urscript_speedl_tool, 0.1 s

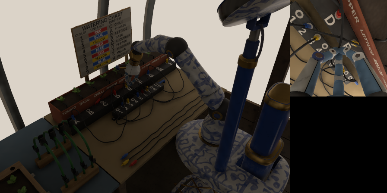R -107 908 1288, -23 97 6, 26 0 97, 0, tips 0 -7 148, 7 5 149, -4 3 149. Base. Camera 1037, -1 62 79, 100 1 0

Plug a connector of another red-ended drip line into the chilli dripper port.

speedl(in_tool([0.000, 0.000, 0.000, 0.00, 0.00, 0.00]), a=5)
rq_move(247)
set_thumb([0.000, 0.000, 0.000])
set_index([0.000, 0.000, 0.000])
set_middle([0.000, 0.000, 0.000])
set_base([0.000, 0.000, 0.00])
